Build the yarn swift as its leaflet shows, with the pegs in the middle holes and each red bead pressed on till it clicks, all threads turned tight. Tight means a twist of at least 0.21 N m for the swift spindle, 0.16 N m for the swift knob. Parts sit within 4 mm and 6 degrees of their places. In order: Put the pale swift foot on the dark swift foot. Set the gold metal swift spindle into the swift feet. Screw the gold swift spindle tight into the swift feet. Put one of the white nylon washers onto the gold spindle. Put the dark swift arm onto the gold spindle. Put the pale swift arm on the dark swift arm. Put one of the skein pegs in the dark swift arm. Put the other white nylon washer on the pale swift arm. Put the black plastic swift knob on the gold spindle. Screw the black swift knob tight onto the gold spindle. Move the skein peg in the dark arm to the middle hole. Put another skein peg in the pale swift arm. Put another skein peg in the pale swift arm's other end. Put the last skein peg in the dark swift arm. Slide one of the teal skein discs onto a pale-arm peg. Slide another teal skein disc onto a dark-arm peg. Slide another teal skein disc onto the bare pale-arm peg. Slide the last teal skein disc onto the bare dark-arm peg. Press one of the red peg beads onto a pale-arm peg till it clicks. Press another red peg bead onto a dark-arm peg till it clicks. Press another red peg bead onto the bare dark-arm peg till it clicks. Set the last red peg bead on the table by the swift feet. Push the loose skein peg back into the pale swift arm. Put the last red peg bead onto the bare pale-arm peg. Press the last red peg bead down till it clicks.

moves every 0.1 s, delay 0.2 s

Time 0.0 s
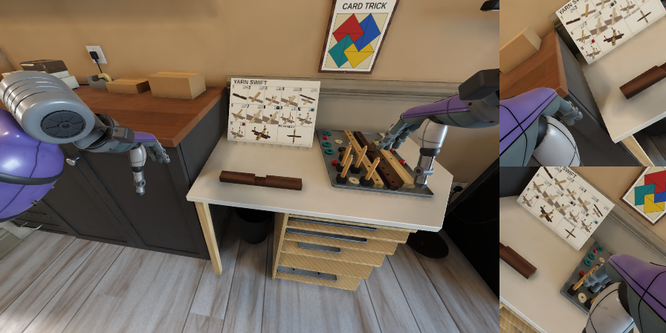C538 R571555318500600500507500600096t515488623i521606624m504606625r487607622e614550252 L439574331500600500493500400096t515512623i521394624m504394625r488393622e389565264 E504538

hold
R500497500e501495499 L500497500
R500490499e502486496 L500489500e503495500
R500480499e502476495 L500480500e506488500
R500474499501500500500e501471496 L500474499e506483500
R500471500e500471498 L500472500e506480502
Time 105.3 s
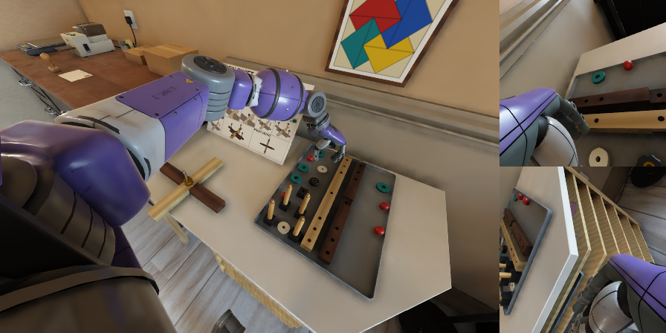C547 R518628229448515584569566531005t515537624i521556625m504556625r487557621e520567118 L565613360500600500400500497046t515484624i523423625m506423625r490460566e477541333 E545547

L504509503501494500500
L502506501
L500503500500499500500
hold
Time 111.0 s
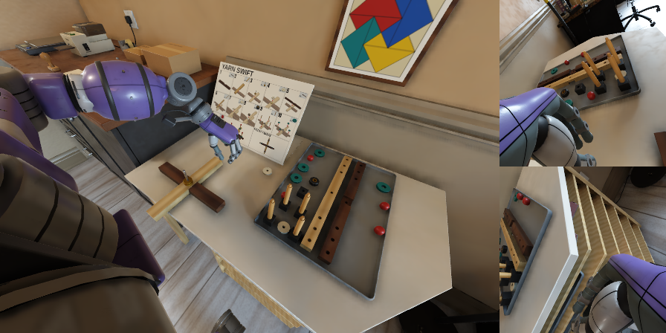C547 R518628229448515584569566531005t515537624i521556625m504556625r487557621e520567118 L480601348500600500402500520018t515469625i524437625m506436625r490460566e401537310 E545547

L540513514
L543516515500499500500
L545519515
L543520514501498500500
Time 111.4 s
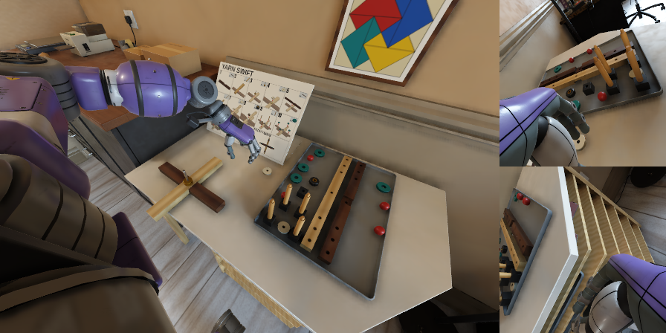C547 R518628229448515584569566531005t515537624i521556625m504556625r487557621e520567118 L494605353500600500402500519046t515483625i524423626m506423625r490460566e411536319 E545547

L537522513e538504518
L530522511501499499500e534505514
L520518507
L511512504
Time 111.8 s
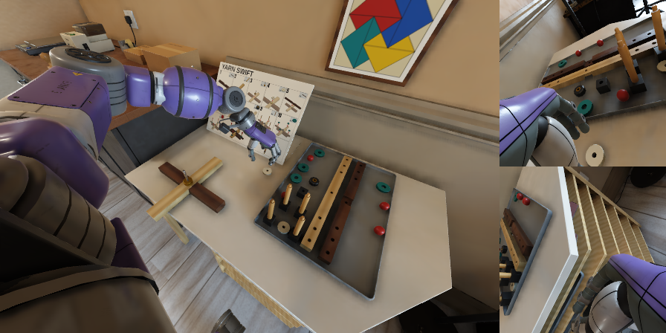C547 R518628229448515584569566531005t515537624i521556625m504556625r487557621e520567118 L510614359499600499402499518047t515484625i524422626m506422625r490460566e428537329 E545547

L504506502
hold
hold
hold
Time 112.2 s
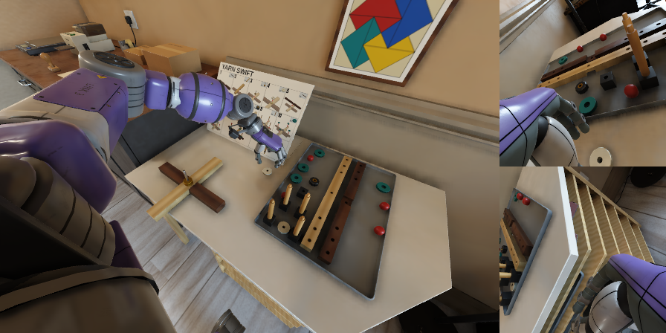C547 R518628229448515584569566531005t515537624i521556625m504556625r487557621e520567118 L515619360500600500402500518047t515484625i524422626m506422625r490460566e435539332 E545547

L501504500
L501509500
L501517500
L500523500t500497500i500503500m500502500
L500520500t500495500i500502500m500501500r500500499
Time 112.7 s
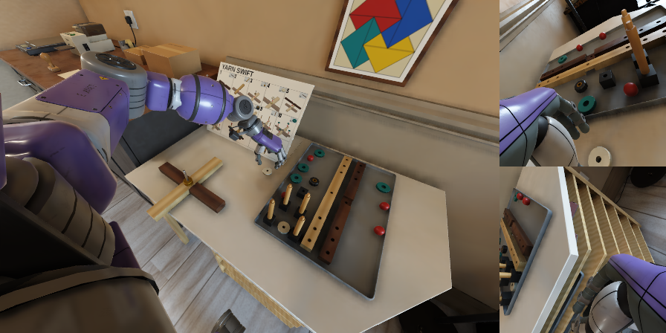C547 R518628229448515584569566531005t515537624i521556625m504556625r487557621e520567118 L515620360500600500402500517047t515484625i524422626m506422625r490460566e436540332 E545547

L500513500t501491499i500504500m500503500r500500497
L500506500t500499500i500501500m501500500r500500499
Lt500502500m500501500r500500501
hold
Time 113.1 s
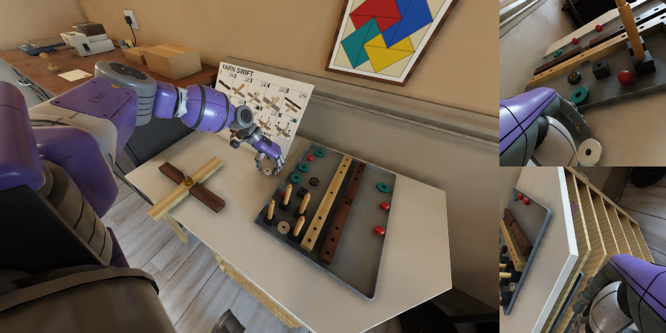C547 R518628229448515584569566531005t515537624i521556625m504556625r487557621e520567118 L515628360500600500402500518040t515479624i524425626m506424625r490460565e438544332 E545547

Lt500498500i500503500m500502500
Lt500491500i500509500m500508500
Lt500488500i500512500m500511500
Lt500490500i500508500m500512500
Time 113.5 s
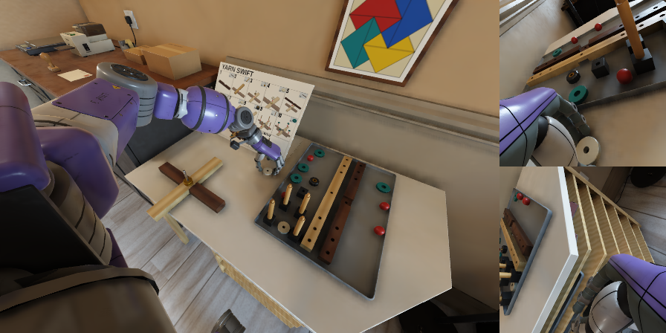C547 R518628229448515584569566531005t515537624i521556625m504556625r487557621e520567118 L515629360500600500402500517040t515480624i524426626m506425625r490460566e438544332 E545547

Lt500498499i499501499m500499500
Lt501493498i499502499m500499499r500500498
Lt501492497m500500498r500500497
Lt501493498i500504499
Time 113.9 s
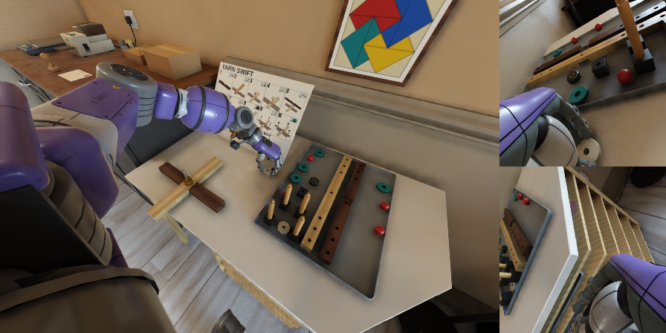C547 R518628229448515584569566531005t515537624i521556625m504556625r487557621e520567118 L515628360500600500402500517028t515476625i524433626m506432626r490460566e438544332 E545547

Lt501492499i499507499m500505499r500500497
Lt501492499r500500497
hold
Lt501493499i500504499m500503499
